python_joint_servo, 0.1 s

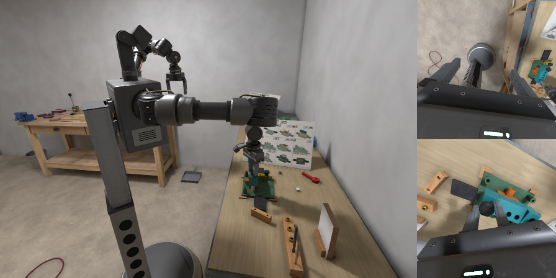R joints 89 44 -107 104 -73 -6 156, 492 -325 152, 1 -2 -100, 11 99 -2, 32. L joints 149 41 -112 133 -73 44 -144, 359 260 489, 1 0 -100, 57 -82 0, 110. Torso joints 888. Base. Camera -112 -998 691, 44 82 -37, 87 -49 -5
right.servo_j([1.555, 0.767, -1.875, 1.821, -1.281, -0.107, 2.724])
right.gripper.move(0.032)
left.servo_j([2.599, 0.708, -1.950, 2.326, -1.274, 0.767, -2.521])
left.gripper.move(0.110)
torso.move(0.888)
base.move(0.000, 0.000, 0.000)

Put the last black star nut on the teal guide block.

right.servo_j([1.571, 0.755, -1.907, 1.818, -1.263, -0.098, 2.250])
right.gripper.move(0.043)
left.servo_j([2.599, 0.709, -1.951, 2.326, -1.274, 0.766, -2.523])
